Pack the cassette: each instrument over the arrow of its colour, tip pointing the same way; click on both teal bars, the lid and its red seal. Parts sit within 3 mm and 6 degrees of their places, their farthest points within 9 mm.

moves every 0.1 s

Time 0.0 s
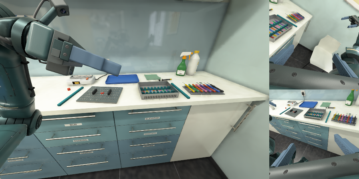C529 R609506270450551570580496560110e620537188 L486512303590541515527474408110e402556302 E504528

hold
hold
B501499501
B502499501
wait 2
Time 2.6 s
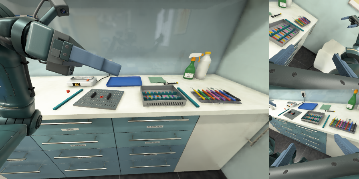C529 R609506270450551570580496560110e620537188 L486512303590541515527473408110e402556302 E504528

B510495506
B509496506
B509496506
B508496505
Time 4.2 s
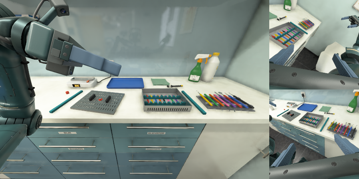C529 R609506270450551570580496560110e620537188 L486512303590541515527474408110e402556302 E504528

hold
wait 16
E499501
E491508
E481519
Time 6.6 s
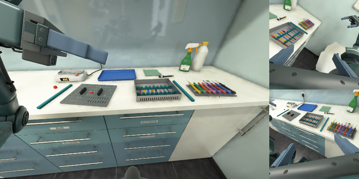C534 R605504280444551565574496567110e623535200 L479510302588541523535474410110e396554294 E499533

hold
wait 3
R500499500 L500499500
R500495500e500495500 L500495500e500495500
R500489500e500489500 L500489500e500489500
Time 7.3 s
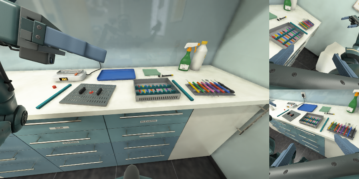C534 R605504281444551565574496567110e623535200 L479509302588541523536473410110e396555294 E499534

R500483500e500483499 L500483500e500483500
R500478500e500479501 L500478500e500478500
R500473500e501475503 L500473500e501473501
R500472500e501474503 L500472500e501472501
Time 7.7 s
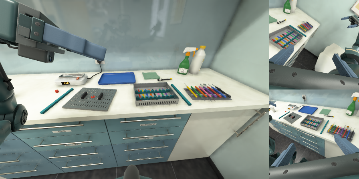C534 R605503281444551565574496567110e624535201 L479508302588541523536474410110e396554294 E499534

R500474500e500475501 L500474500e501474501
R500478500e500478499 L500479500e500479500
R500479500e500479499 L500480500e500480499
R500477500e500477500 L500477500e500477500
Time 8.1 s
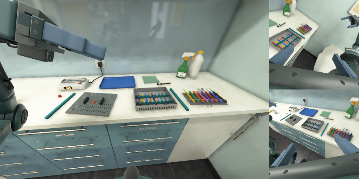C534 R605503281444551565574496567110e624535201 L479508302588541523536474410110e396554294 E499534

R500477500e500477500 L500477500e500477500
R500478500e500478500 L500478500e500478500
R500478500e500478500 L500478500e500478500
R500478500e500478500 L500478500e500478500
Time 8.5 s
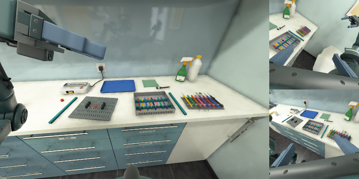C534 R605502281444551565574496567110e624535201 L479508302588541523536474410110e396554295 E499534

R500479500e500479499 L500479500e500479500
R500479500e500479500 L500479500e500479500
R500479500e500479499 L500479500e499479499
R500483500e499480497 L500482500e499482498
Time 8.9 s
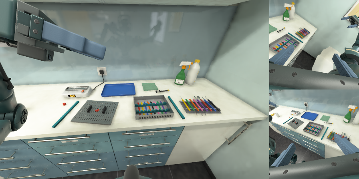C534 R605503281444551565574496567110e624535201 L479508302588541523536474410110e396554294 E499534

R500489500e498485496 L500489500e499488498
R500495500
L500499500
hold
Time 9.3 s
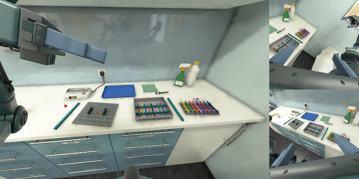C534 R605504281444551565574496567110e623534200 L479509302588541523536474410110e396554294 E499534

hold
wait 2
R501500502500500499500
R503501505501501498500
R505503509502501497500
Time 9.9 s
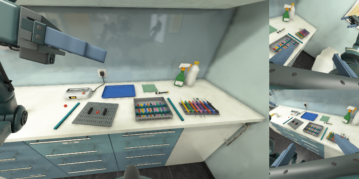C534 R605504281445552565574495567110e624534201 L479509302588541523536474410110e396554294 E499534

R507504512503502495500
R510505516503503493500
R513507519504503491500
R515508522505503489500
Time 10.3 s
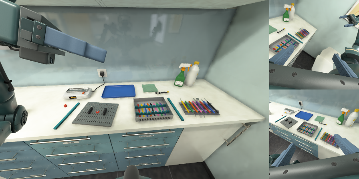C534 R609506288452553570576485564110e624534202 L479509302588541523536474410110e396554294 E499534

R517509524505503487500
R519509527506503485500
R522510530506503483500
R524510531506503481500e505500513
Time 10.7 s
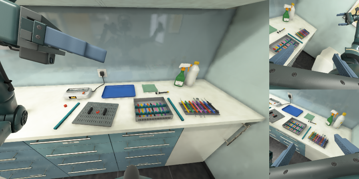C534 R617510299467556576573464559110e626533206 L479509302588541523536474410110e396554294 E499534

R525510533507503479500e506503516
R527510534507503476500
R528510535507502473500
R528508535506501470500
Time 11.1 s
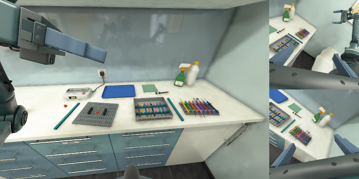C534 R628514313488556582558437552110e628534213 L479509302588541523536474410110e396554294 E499534

R527506536506500467500e505501519
R526504536506499465500e505503521
R524502537505498462500
R522499536504497460500
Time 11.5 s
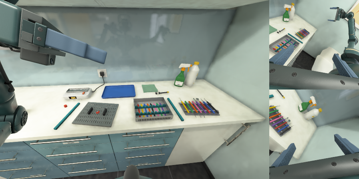C534 R639517328514549586519414547110e630535221 L479510302588541523536474410110e396554294 E499534

R517496537504496458500
R512494536503495456500
R507492537502494453500
R502490536501493451500
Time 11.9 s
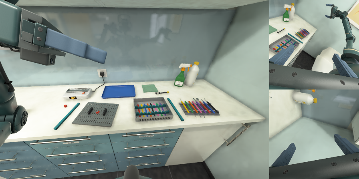C534 R645514343533531589460419543110e631535229 L479510302588541523536474410110e396554294 E499534

R496489534501493449500
R490488532501493447500
R485487530501492445500
R481488528500492442500
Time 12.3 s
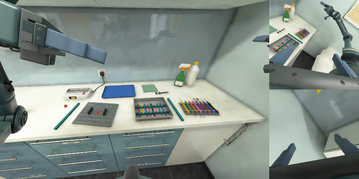C534 R642509357536503593411469535110e631537237 L479510302588541523536474410110e396554294 E499534

R476492525500492441500
R470495522500491441500
R464499518501490441500
R459505514502489442500
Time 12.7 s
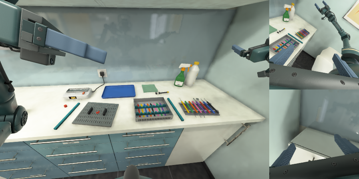C534 R630507366515480597416548524110e631539242 L479510302588541523536474410110e396554294 E499534

R456512511502487445500
R454517508501486448500
R452523506500485450500
R454528503500484454500
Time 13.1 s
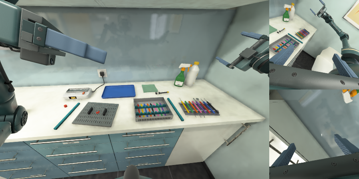C534 R611514370480480596470594513110e630541245 L479510302588541523536474410110e396554294 E499534

R458533501498484457500
R463539499497485459500
R470542498495486461500
R478544498494487463500
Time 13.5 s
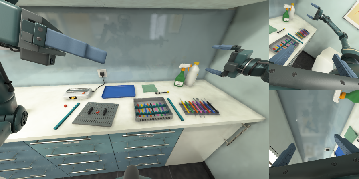C534 R595529371454505589527596508110e630541249 L479510302588541523536474410110e396554294 E499534

R487544497493489465500
R494546496493490467500e496506510
R501544496492492468500
R507542496491493470500
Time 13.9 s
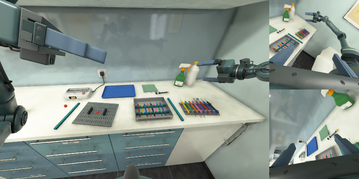C534 R592548369452537580568573506110e629543253 L479509302588541523536474410110e396554294 E499534

R512536496491495472500
R516534495491496473500
R519530495492497475500e497505507
R521526495492498478500e498505506
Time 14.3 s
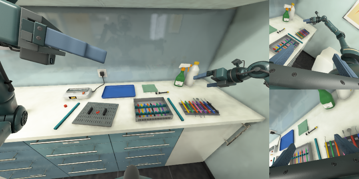C534 R598562368468563571590543504110e628544256 L479510302588541523536474410110e396554294 E499534

R521522495492499480500e498503505
R520517495493499482500e498501506
R519514495494500484500e498503505
R518512496494501486500
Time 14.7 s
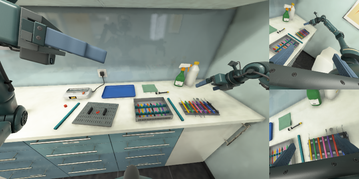C534 R606570365485576563598518502110e627545259 L479509302588541523536474410110e396554294 E499534

R516509496495501488500
R513506497496501490500
R511504497497501492500
R508503498498500495500
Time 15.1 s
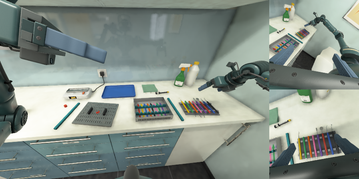C534 R612573364498581559600503500110e627545260 L479509302588541523536474410110e396554294 E499534

R505502498498500497500
hold
R500500500
hold
hold
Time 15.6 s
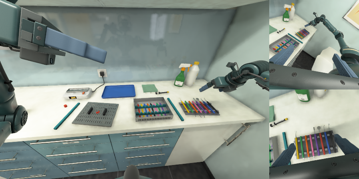C534 R613573364500582557600500500110e626545260 L479509302588541523536474410110e396554294 E499534

R493506501501500500460
R484513502501500500460
R473523503500500500460
R466529505500501500460
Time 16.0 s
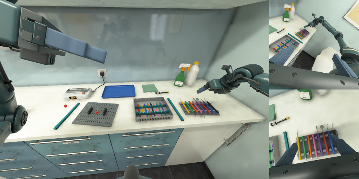C534 R607578364500582558600500499091e626547261 L479509302588541523536474410110e396554294 E499534

R460534505501501500460
R459535505501500501460
R462535505501500501460
R467534504501500500460
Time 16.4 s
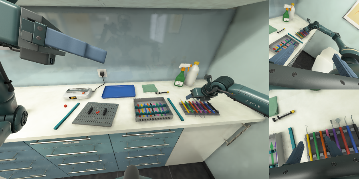C534 R591593367500581558600501499055e623552267 L479509302588541523536474410110e396554294 E499534

R478528502501500500461
R490520501
R497511500
hold
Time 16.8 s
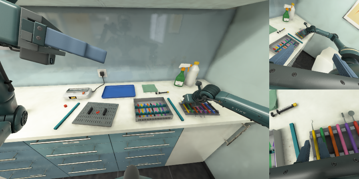C534 R585602367500581559600501498019e621556269 L479509302588541523536474410110e396554294 E499534

R500500500
hold
R501501500
R501507500
R501514500
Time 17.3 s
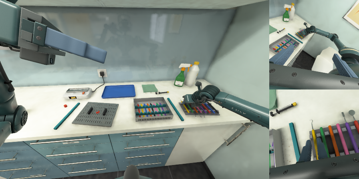C534 R585603367500581559600501499016e621557269 L479509302588541523536474410110e396554294 E499534

R500517500
R500515499
R500509499
hold
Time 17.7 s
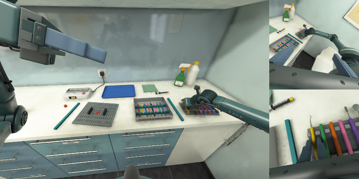C534 R585609367500581559600501499016e620558269 L479509302588541523536474410110e396554294 E499534

R500501500
hold
R500500500500500500484
hold
hold
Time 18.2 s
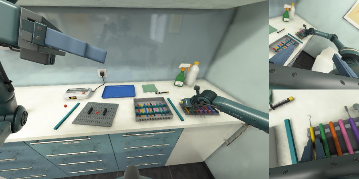C534 R585609367500581559600501499009e620558269 L479509302588541523536474410110e396554294 E499534

hold
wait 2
R500498500
R500489500
R499479500
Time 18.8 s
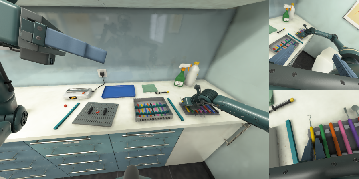C534 R585606367500581559600501499008e621558269 L479509302588541523536474410110e396554294 E499534

R492470499
R482468498
R466476496500499500500
R453487495500498500500
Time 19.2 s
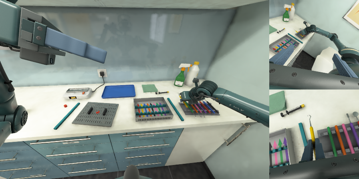C534 R575595366500581559600501499008e620556271 L479509302588541523536474410110e396554294 E499534

R444495494500497500500
R440498493
R438499493500498500500
R438499493500498500500e470507531
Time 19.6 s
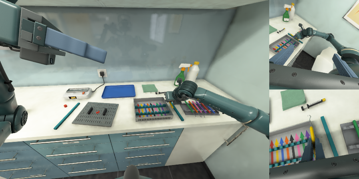C534 R550594363498581559600501503008e611560282 L479509302588541523536474410110e396554294 E499534

R439499492500497500500
R439498492500497500500
R440499493
R441500493499498500500
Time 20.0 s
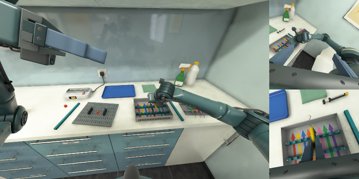C534 R525594360496581559600500506008e596563295 L479510302588541523536474410110e396554294 E499534

R449504493499498500500
R461509495500498500500
R476515497
R489518499
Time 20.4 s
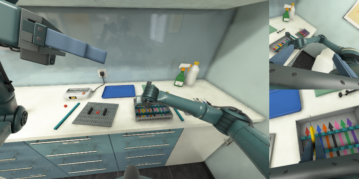C534 R511598358495581558600500508008e583566301 L479510302588541523536474410110e396554294 E499534

R497513499
hold
R500500500
hold
R500501501
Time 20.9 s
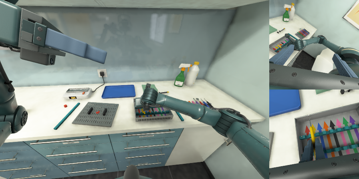C534 R510601358495581558600500508008e583568300 L479510302588541523536474410110e396554294 E499534

R500505500
R500511500
R500515500
R500517500
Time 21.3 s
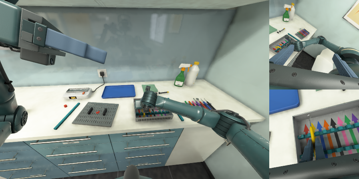C534 R510606358495581558600500508008e583570299 L479510302588541523536474410110e396554294 E499534

R500515499
R501513499
R501508500
hold
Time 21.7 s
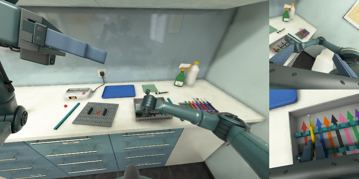C534 R511610358495581558600500508008e583572298 L479510302588541523536474410110e396554294 E499534

hold
hold
R500500500500500500510
R500500500500500500507
hold
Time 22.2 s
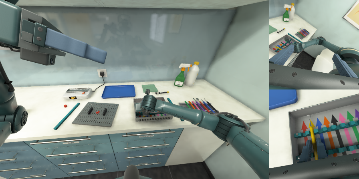C534 R511610358495581558600500508015e583572298 L479510302588541523536474410110e396554294 E499534

hold
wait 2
R500494500
R500484500
R505474501e505487504
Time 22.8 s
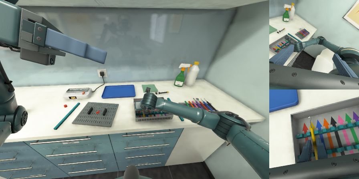C534 R511606358495581558600500508015e583571299 L479510302588541523536474410110e396554294 E499534

R513470501500501500500e511483503
R527474502
R543485504500501500500
R555494505500501500500
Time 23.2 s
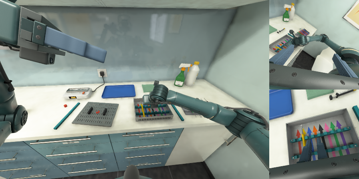C534 R524597359496581559600500507015e591565297 L479509302588541523536474410110e396554294 E499534

R560499505500502500500
R561499505
R562499506500502500500
R562500505
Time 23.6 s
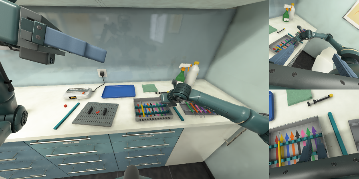C534 R549596362497581559600501504015e608561285 L479509302588541523536474410110e396554294 E499534

R563500505500502500500e531487467
R562499505e527484469
R562499506500502500500
R562500506
